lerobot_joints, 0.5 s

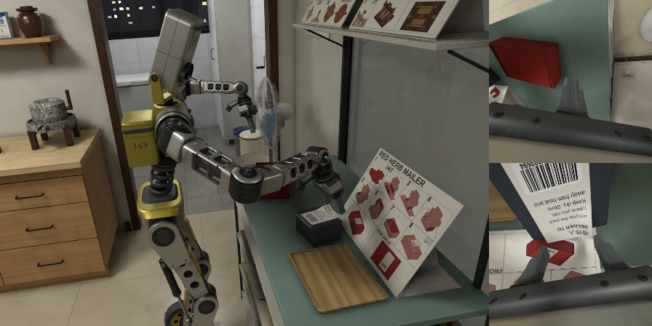R joints 64 54 -67 88 67 -71 22, 553 -309 102, 35 6 -93, -17 99 0, 71. L joints 108 80 -109 106 110 -71 -6, 417 325 191, 14 -39 -91, 50 82 -27, 0. Torso joints 462. Base. Camera 51 -1357 754, 17 90 -39, 98 -21 -6
{"right_j1.pos": 64.0, "right_j2.pos": 54.3, "right_j3.pos": -67.5, "right_j4.pos": 88.4, "right_j5.pos": 67.2, "right_j6.pos": -71.0, "right_j7.pos": 22.4, "right_grip.pos": 65, "left_j1.pos": 108.3, "left_j2.pos": 79.7, "left_j3.pos": -109.4, "left_j4.pos": 106.0, "left_j5.pos": 110.4, "left_j6.pos": -70.8, "left_j7.pos": -6.2, "left_grip.pos": 0, "t1.pos": 462.1, "forward.pos": 0.0, "left.pos": 0.0, "turn_left.pos": 0.0}

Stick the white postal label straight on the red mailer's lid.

{"right_j1.pos": 61.8, "right_j2.pos": 59.3, "right_j3.pos": -65.8, "right_j4.pos": 95.7, "right_j5.pos": 64.6, "right_j6.pos": -65.6, "right_j7.pos": 25.8, "right_grip.pos": 65, "left_j1.pos": 108.3, "left_j2.pos": 79.7, "left_j3.pos": -109.4, "left_j4.pos": 106.1, "left_j5.pos": 110.3, "left_j6.pos": -70.8, "left_j7.pos": -6.1, "left_grip.pos": 0, "t1.pos": 462.1, "forward.pos": -0.1, "left.pos": 0.0, "turn_left.pos": 0.0}
